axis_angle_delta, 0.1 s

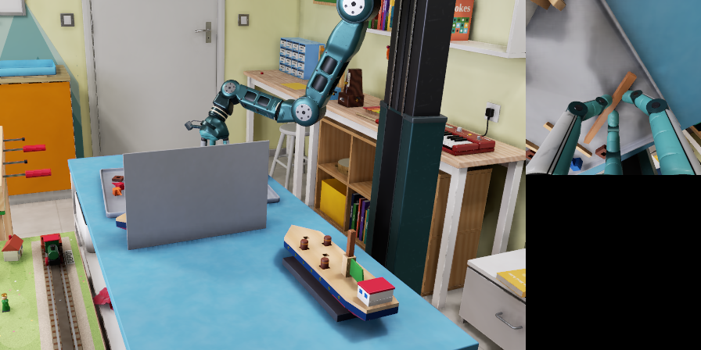R 457 -199 30, 0 0 -100, -88 -48 0, 22, tips 0 -11 155, 20 12 156, -20 12 156. Base. Camera 690 1544 624, -21 -92 -34, -98 21 3

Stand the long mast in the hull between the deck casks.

position: 0.6 1.0 3.9; rotation: -0.34 -0.83 0.45 2.2; gripper: 0.7; thumb: 0.0 1.6 -0.8; index: -0.1 -0.3 0.0; middle: 0.1 -0.3 0.0
